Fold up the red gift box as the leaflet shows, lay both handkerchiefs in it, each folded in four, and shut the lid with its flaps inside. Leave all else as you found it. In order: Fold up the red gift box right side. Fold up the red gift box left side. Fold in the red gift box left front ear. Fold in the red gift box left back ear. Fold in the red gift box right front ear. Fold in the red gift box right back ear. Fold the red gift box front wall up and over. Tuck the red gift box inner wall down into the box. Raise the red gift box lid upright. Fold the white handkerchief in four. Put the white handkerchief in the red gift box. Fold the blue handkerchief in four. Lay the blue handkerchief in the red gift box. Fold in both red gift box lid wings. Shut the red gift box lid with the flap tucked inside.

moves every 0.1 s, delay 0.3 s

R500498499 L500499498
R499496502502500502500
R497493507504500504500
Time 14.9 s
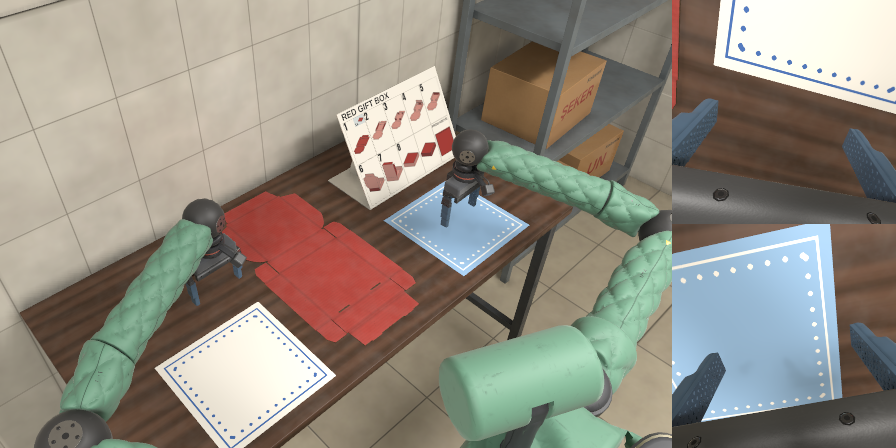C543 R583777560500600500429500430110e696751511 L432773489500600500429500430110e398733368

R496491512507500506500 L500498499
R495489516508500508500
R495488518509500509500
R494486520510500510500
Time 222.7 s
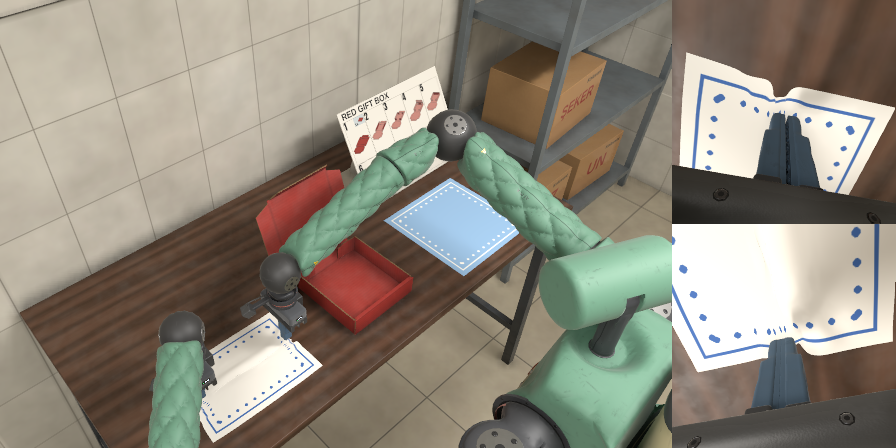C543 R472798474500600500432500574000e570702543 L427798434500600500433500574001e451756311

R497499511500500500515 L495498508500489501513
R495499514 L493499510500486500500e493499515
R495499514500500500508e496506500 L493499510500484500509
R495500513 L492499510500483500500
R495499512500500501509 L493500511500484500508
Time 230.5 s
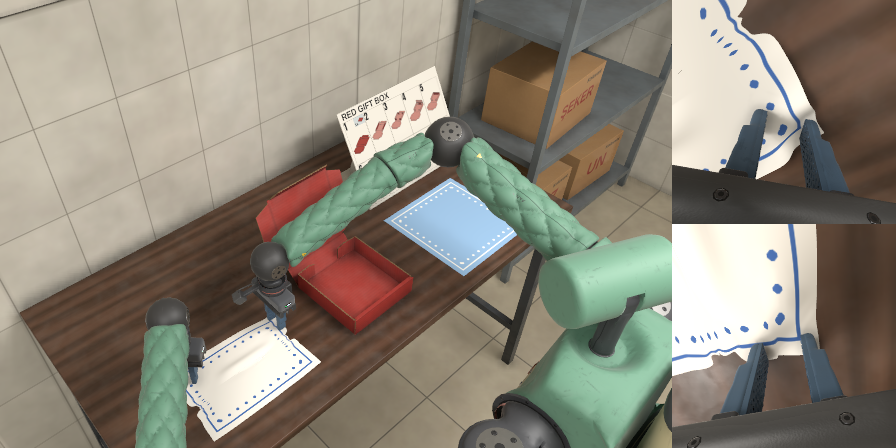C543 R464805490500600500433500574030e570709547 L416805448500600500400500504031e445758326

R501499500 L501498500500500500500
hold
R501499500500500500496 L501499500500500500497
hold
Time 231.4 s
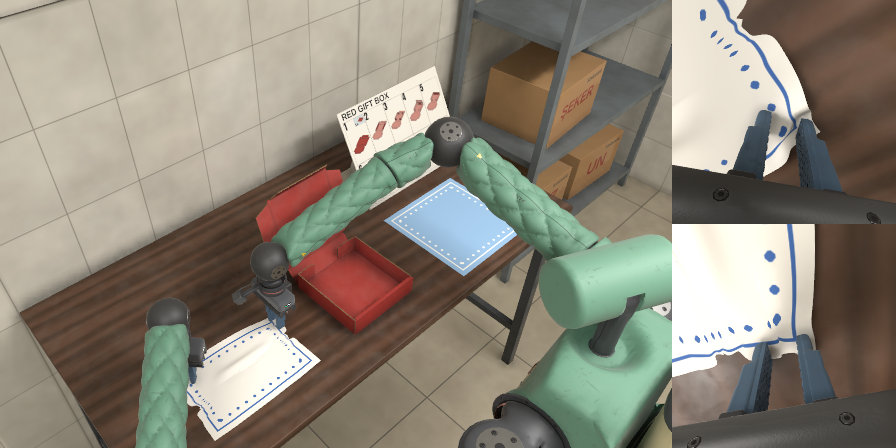C543 R464805490500600500433500574023e570709547 L416805448500600500400500504023e445758326

hold
R502499500500500500496 L502499500500500500497
hold
hold
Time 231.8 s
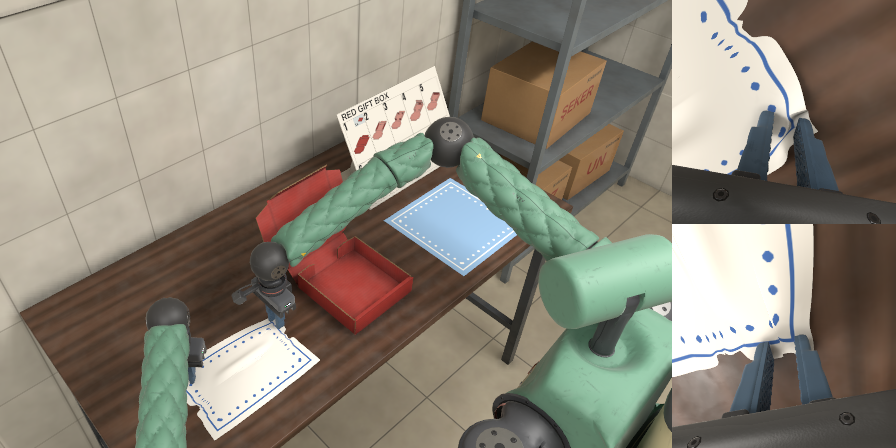C543 R464805490500600500433500574020e570709547 L416805448500600500400500504019e445759326

hold
R501499500500500501497 L501498500500500500496
hold
R501499500500500500500
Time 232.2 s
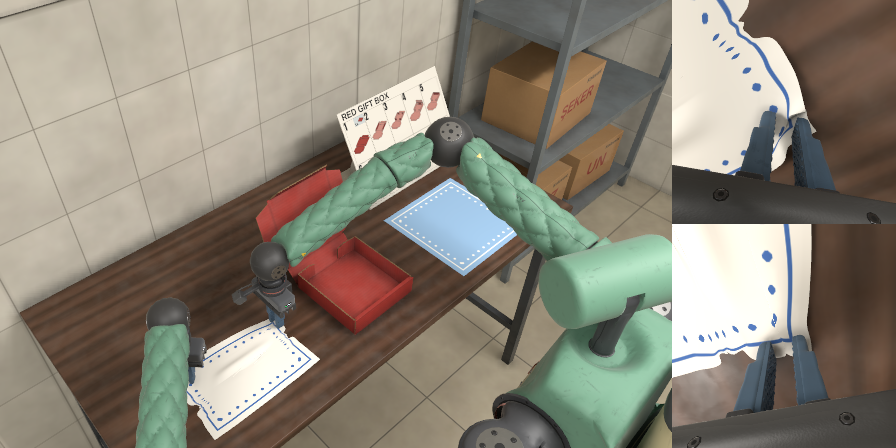C543 R464805490500600500433500574016e570709547 L416805448500600500400500504017e445759326

hold
hold
hold
R501499500500500500493 L501499500500500501495
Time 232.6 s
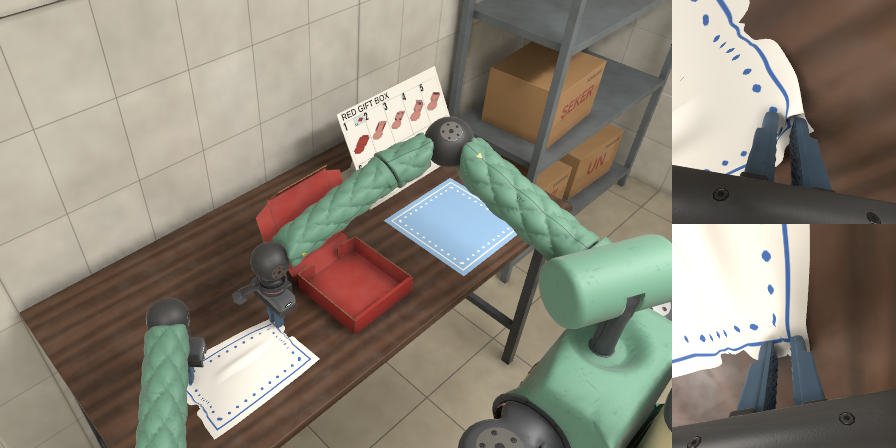C543 R464805490500600500433500574013e570709547 L416805448500600500400500504013e445759326

R501499500500500500493
R502499500500500500493 L502498500500500500495
R502499500500500500505 L501498500500500500503
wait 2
R501499500500500501495 L502499500500500500495
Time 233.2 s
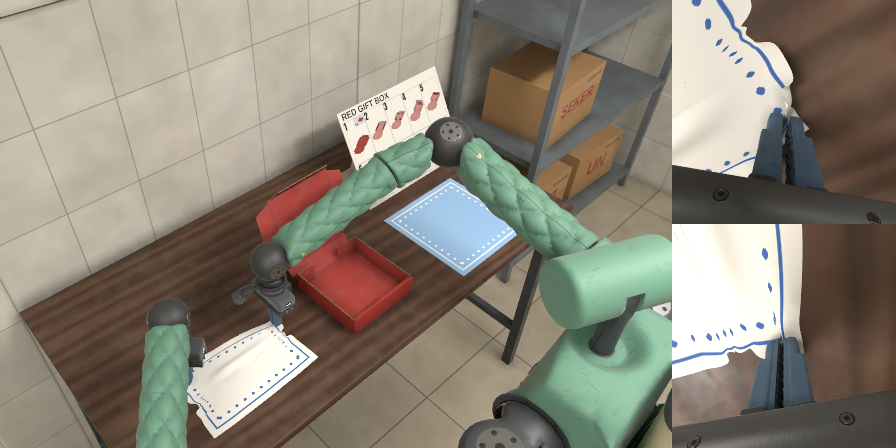C543 R464805490500600500433500574003e570709547 L416805448500600500400500504005e445759326

hold
hold
hold
hold
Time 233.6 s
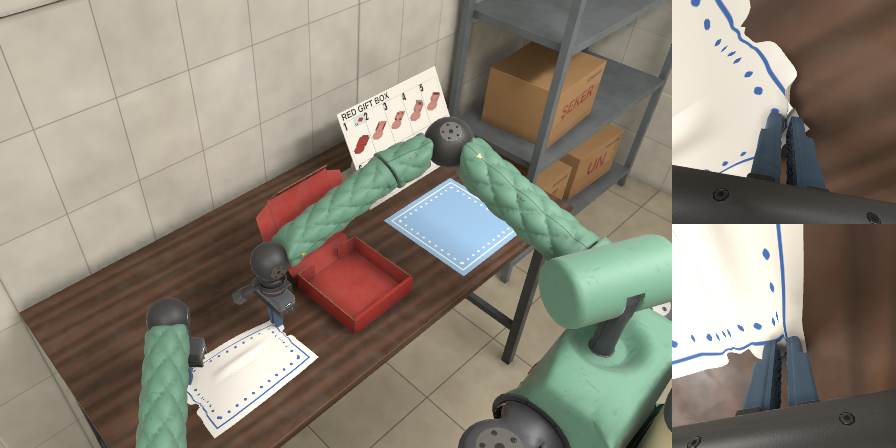C543 R464805490500600500433500574007e570709548 L416805448500600500400500504007e445759326

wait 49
R501495500 L501494499
R501491500 L501490499
R501487500 L501487500
R502487500 L502487501
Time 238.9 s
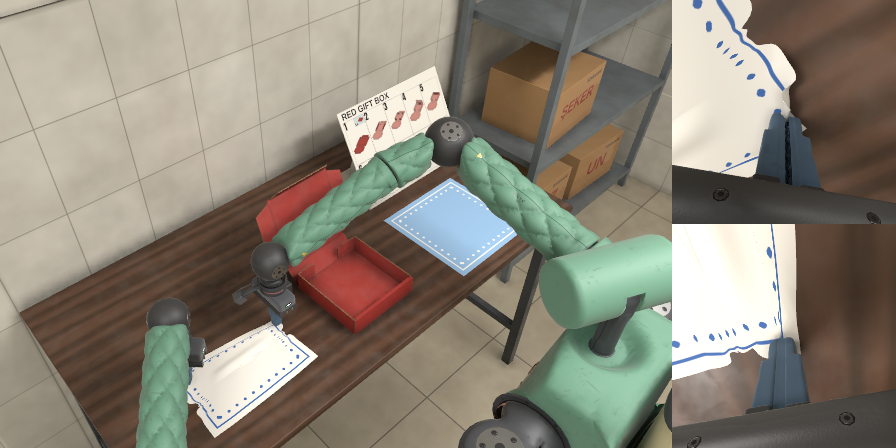C543 R464805490500600500433500574000e570709548 L416805448500600500400500504002e445759326

R502487500 L502487500
R501489499e496499495 L501488500
R501492499 L501492500
L501495500
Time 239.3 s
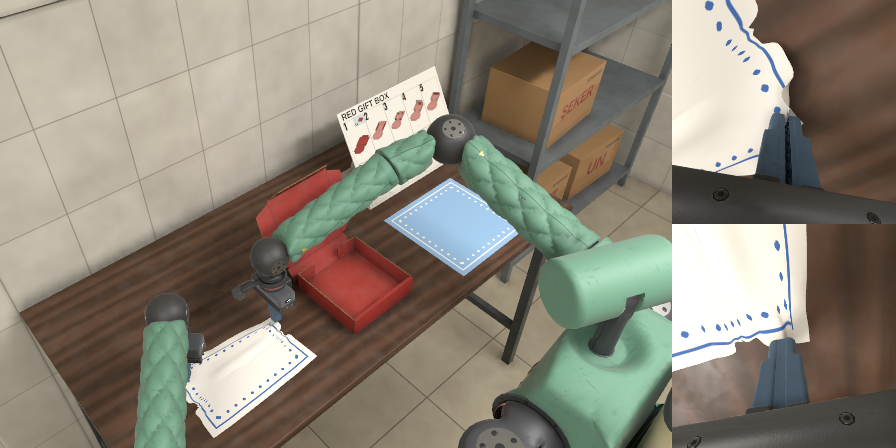C543 R464801490500600500433500574000e571707548 L416801448500600500400500504002e445758326

hold
hold
R500500498500500500520
R499502495500500500540
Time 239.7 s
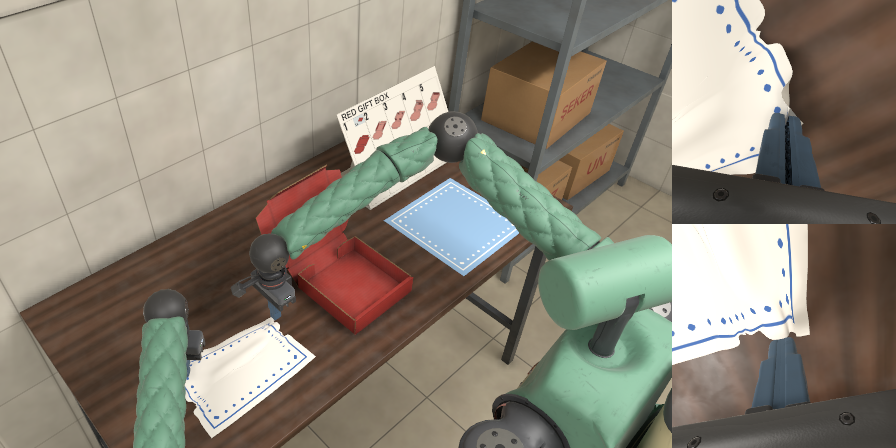C543 R464799489500600500433500574000e572705547 L416798448500600500400500504002e444757326

R499502493
R499503494
R500507496
R501512498
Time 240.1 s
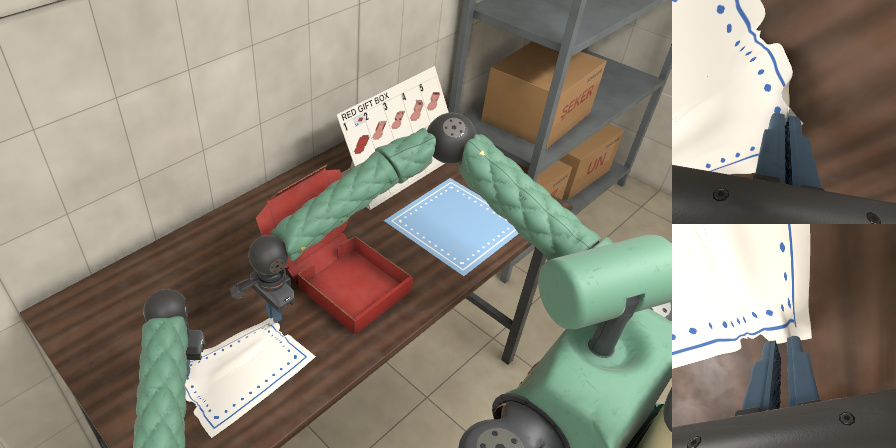C543 R463799488500600500433500574019e571706546 L416798448500600500400500504002e444757326

R502512500
R501508500
R501502500
hold
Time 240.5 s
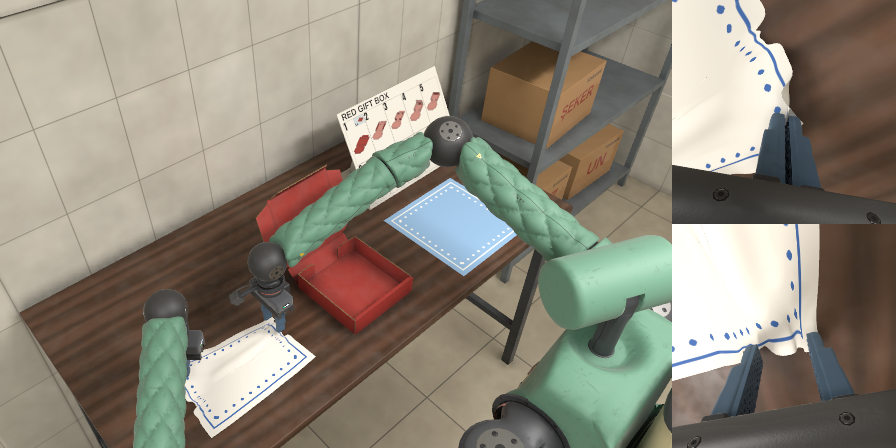C543 R463803487500600500432500574040e569707546 L416798448500600500400500504002e444757326

R502499500
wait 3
R501499500500500500493
hold
hold
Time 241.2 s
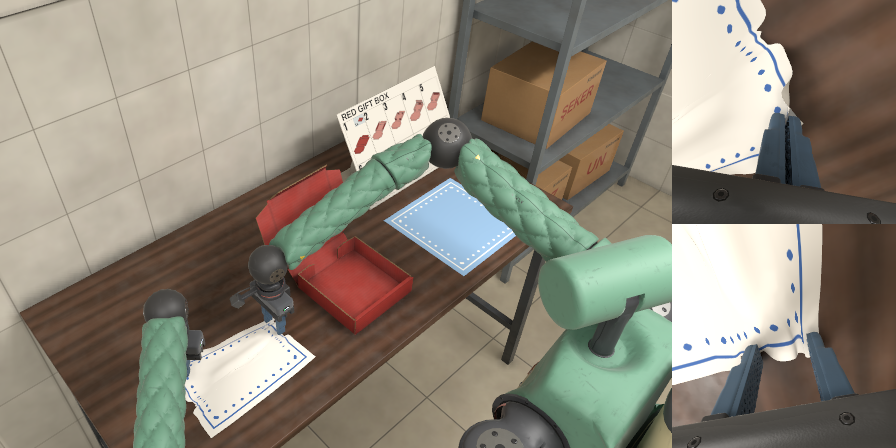C543 R463805487500600500433500574040e569709546 L416798448500600500400500504002e444757326

hold
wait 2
R501499500500500500496
hold
hold
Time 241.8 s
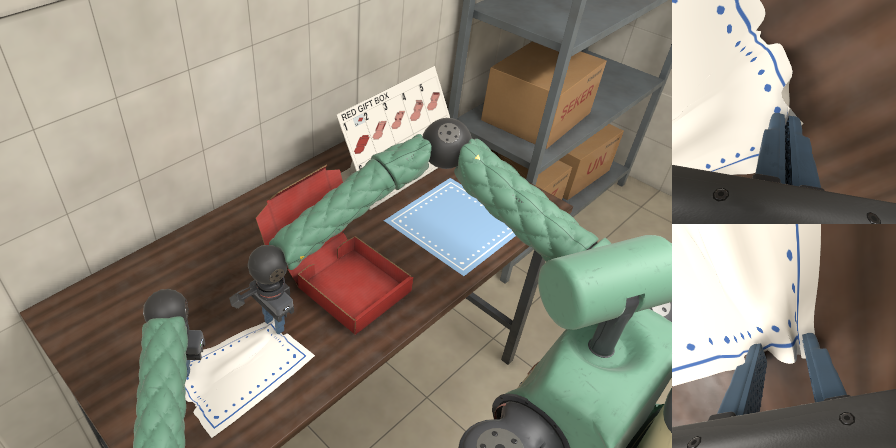C543 R463805487500600500433500574033e568709546 L416798448500600500400500504002e444757326

hold
R502499500500500500494
hold
hold
hold
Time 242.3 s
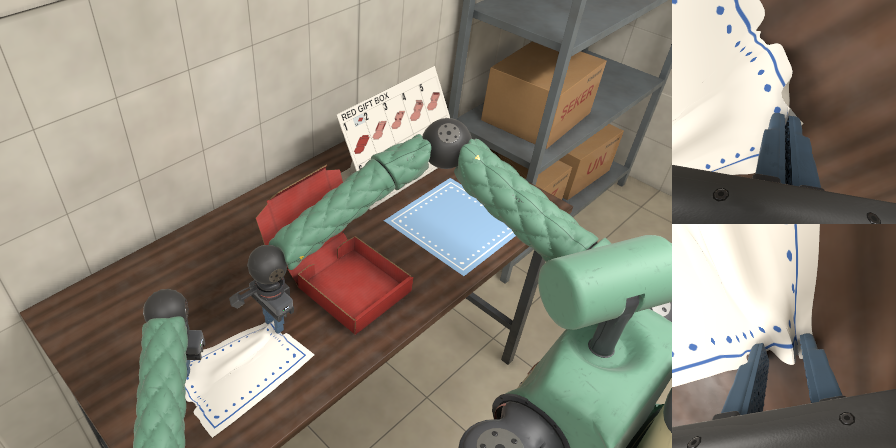C543 R463805487500600500433500574029e568709546 L416798448500600500400500504002e444757326

R501499500500500500496
hold
hold
hold
R501499500500500500494
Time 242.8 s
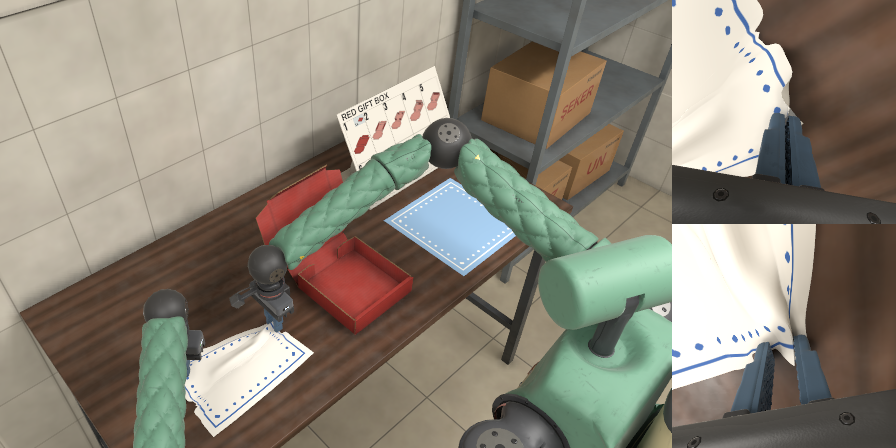C543 R463805487500600500433500574019e568709546 L416798448500600500400500504002e444757326

hold
hold
hold
hold
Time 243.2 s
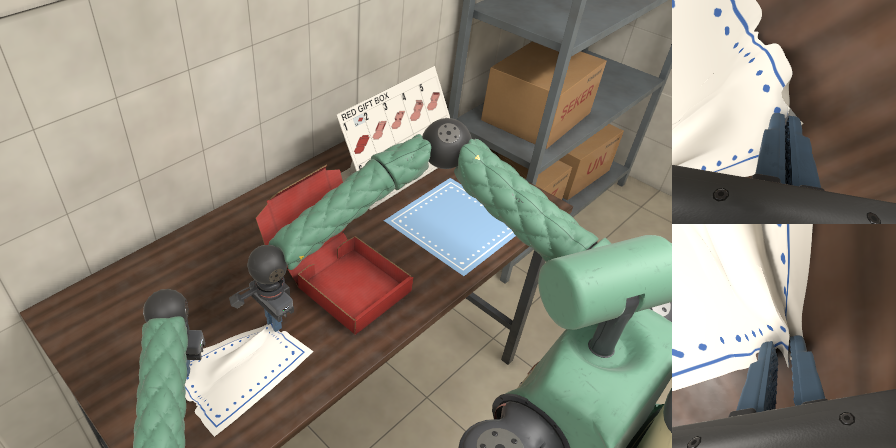C543 R463805487500600500433500574013e568709546 L416798448500600500400500504002e444757326

hold
R502499500500500501496
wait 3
R501499500500500500497
hold
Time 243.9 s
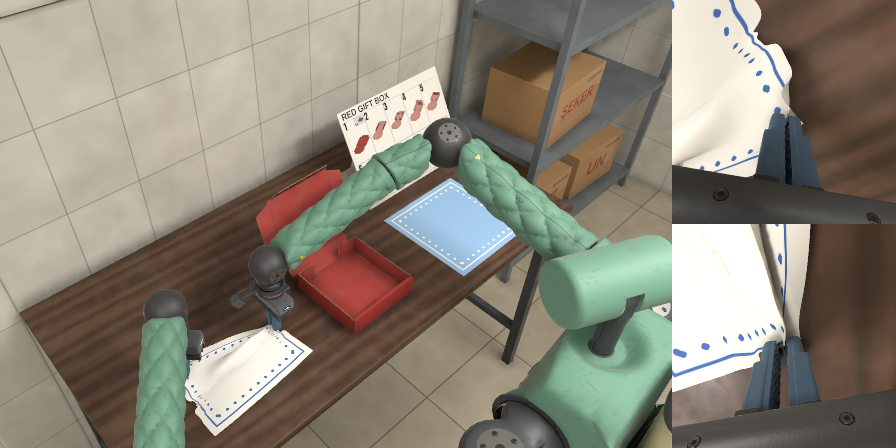C543 R463805487500600500432500574009e569709546 L416798448500600500400500504002e444757326

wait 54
R504491497 L504492497
R507482494e496502498 L507485493e500495498
R509473491e501490496 L510478490
R511469490 L511474489
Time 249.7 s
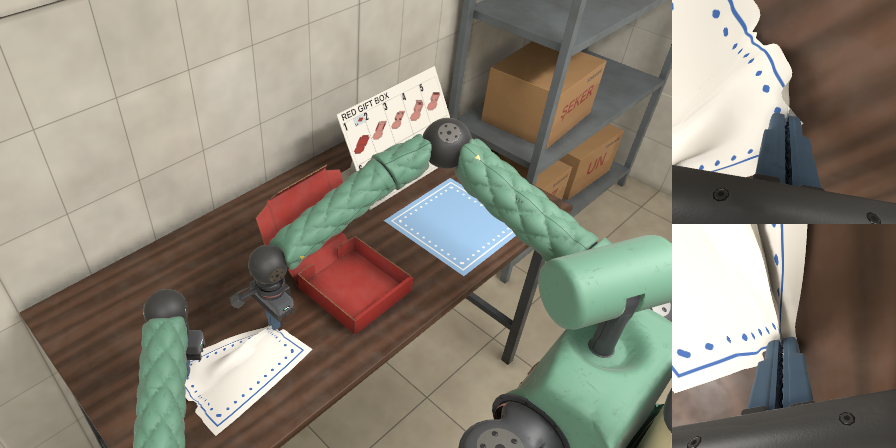C543 R463805487500600500432500574002e569709546 L416798448500600500400500504002e444757326

R511466489 L512473488
R512465489 L512472487
R512465488 L513471487
R512464488 L513471487
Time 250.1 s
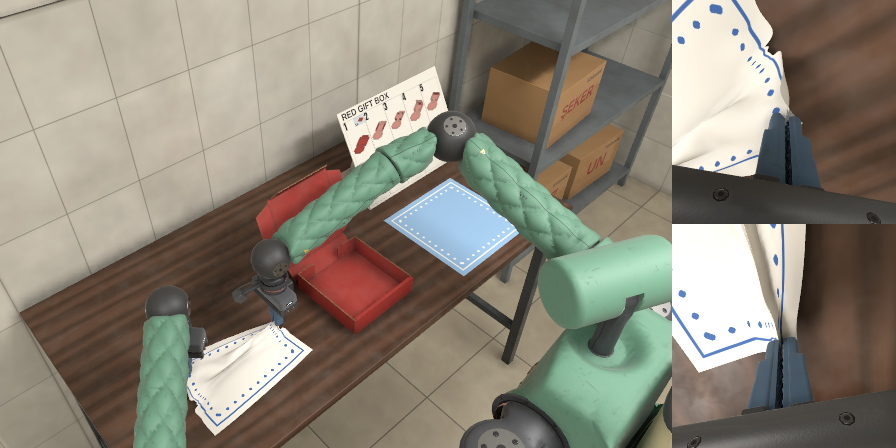C543 R466796484500600500433500574002e571703545 L419791445500600500400500505002e446754323

R512466489e503486494 L512472487
R511469490 L512474489
R510473491 L511477490
R508478493 L508482492
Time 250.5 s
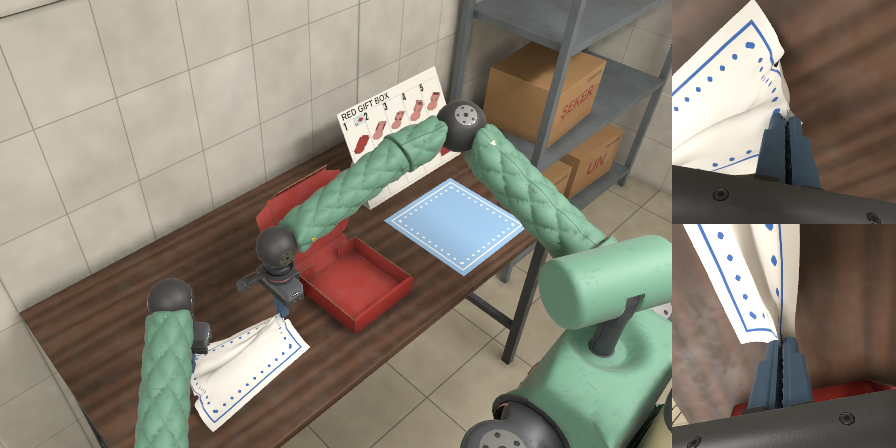C543 R470782479499600500433500574002e575695544 L423780439500600500400500504002e447752319

R505487496 L505489495
hold
hold
R501498500
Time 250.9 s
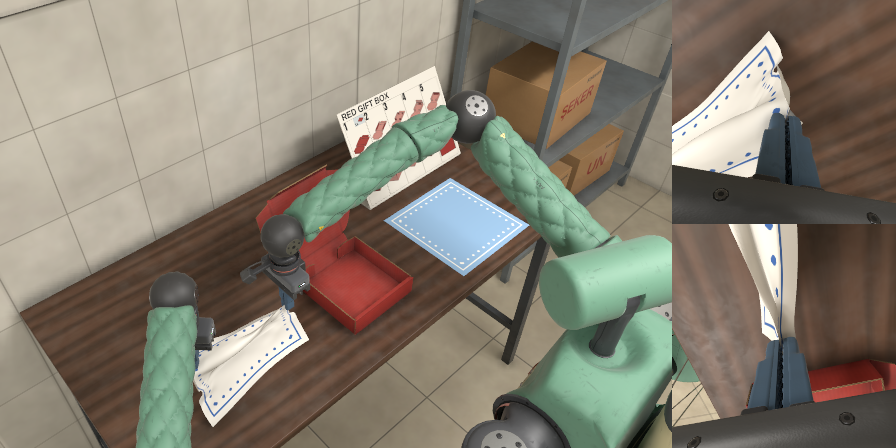C543 R474771475500600500432500574002e579689543 L427771435500600500400500504002e448750316

L502498500
hold
hold
R502498500 L502498500
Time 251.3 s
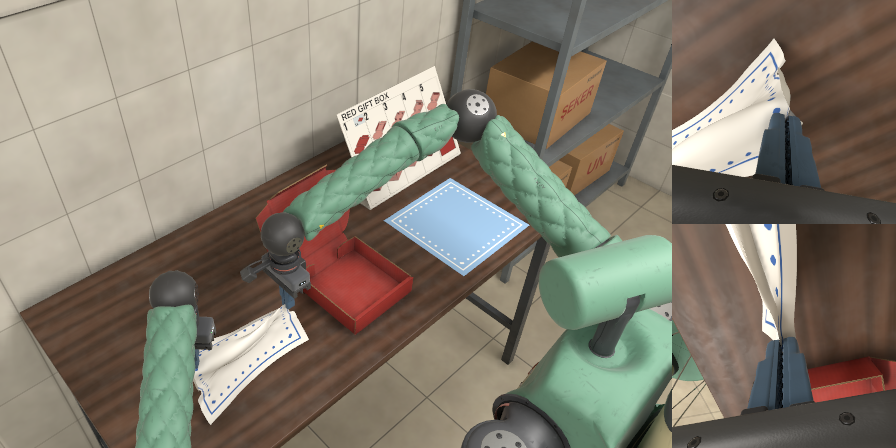C543 R474770475500600500432500574002e579688543 L427770435500600500400500504002e448750316

hold
hold
hold
hold
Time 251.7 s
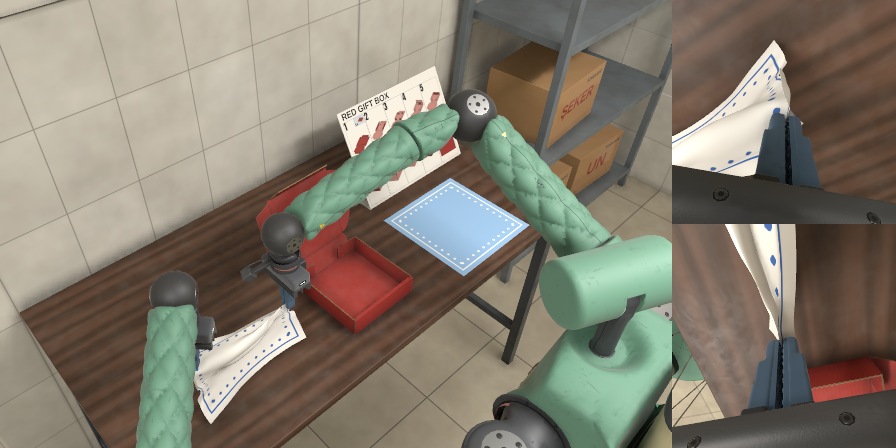C543 R474770475500600500432500574002e579688543 L428770435500600500400500504002e448750316

R501497500 L501497500
R501493500e493499497 L501493500e499494502
R501487500e493492497 L502486500e499487502
R502480499e493486498 L502479500e499481503
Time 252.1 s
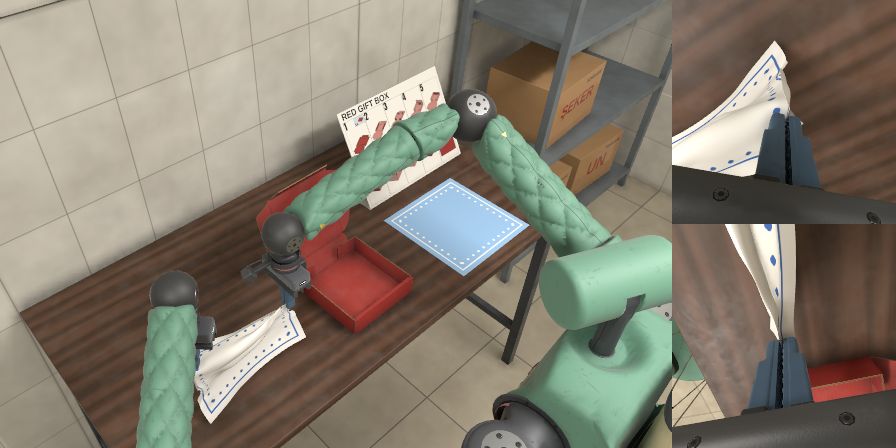C543 R474770475500600500432500574002e579688543 L428770435500600500400500504002e448750316

R503475499e494483498 L502474500e498479503
R502470500e495481498 L501469500e498477505
R501472501e494483498 L502472500e498479504
R501475500e493484498 L502476500e498481504
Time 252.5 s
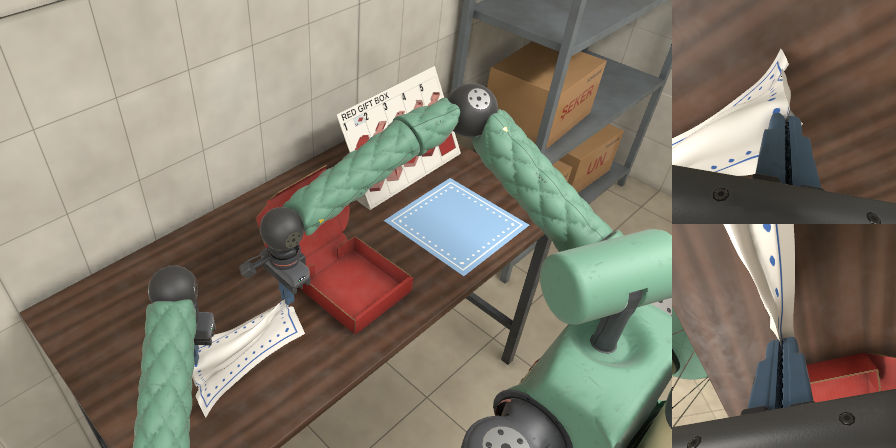C543 R474766475500600500433500574002e579683543 L428766435500600500400500504002e449745316

R501477500e493484498 L501477500e498480503
R501476500e493484498 L501476500e499479503
R502477500e493485498 L502476500e499480503
R502479500e493486498 L502479500e499482503
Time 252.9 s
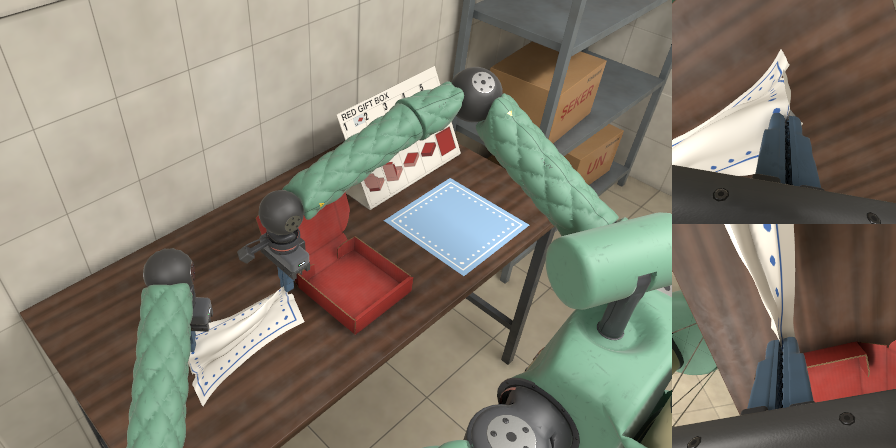C543 R474755475500600500433500574002e579674543 L428755435500600500400500504002e448735316

R502479500e493486498 L502478500e498482503
R502480500e493487498 L502479500e499482503
R502480500e493487498 L501479500e498482503
R502481500e492488498 L501481500e498483503
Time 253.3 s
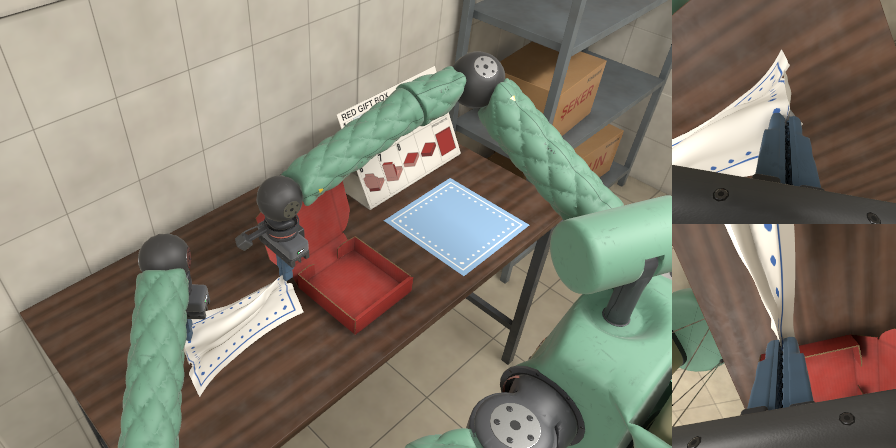C543 R474746475500600500433500574002e579665543 L428746435500600500400500504002e448726316

R501479500e492487498 L502479500e498483504
R501479500e492486498 L502479500e499482503
R502485500e491489499 L502485500e499484502
Le499491502
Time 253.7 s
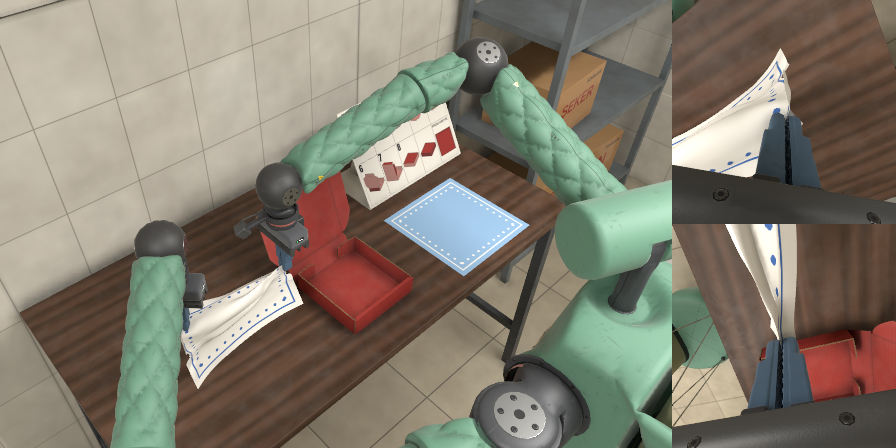C543 R474738475500600500432500574002e579657543 L428738435500600500400500504002e448718316

hold
hold
hold
hold
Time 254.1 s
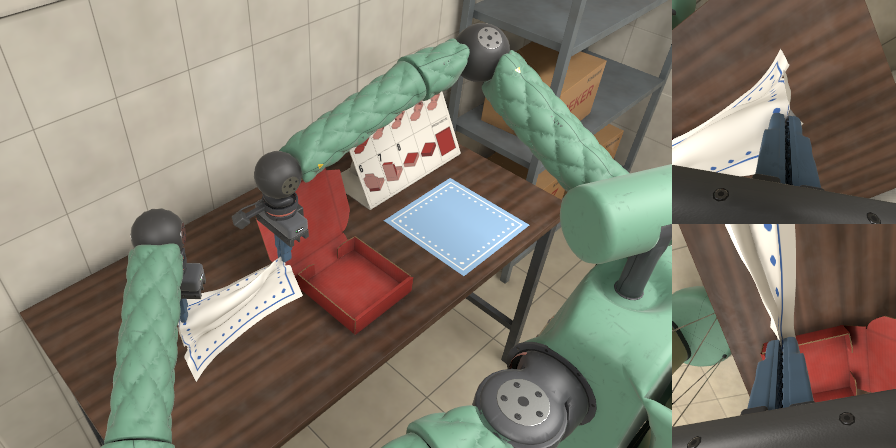C543 R474732475500600500432500574002e579650543 L428733435500600500400500504002e449711315

hold
hold
hold
hold
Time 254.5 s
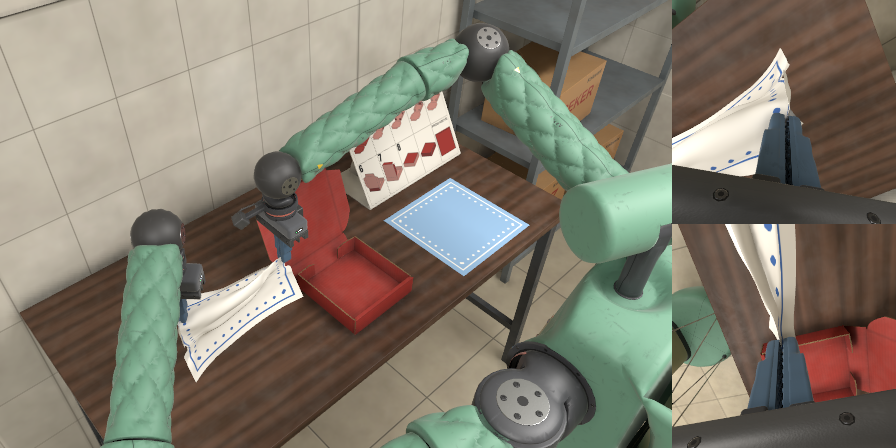C543 R474733475500600500432500574002e579650543 L428733435500600500400500504002e449712315

hold
hold
R506505492499500499500 L506504492
R510513485498500498500 L511511485
R512519481498500498500 L513516480
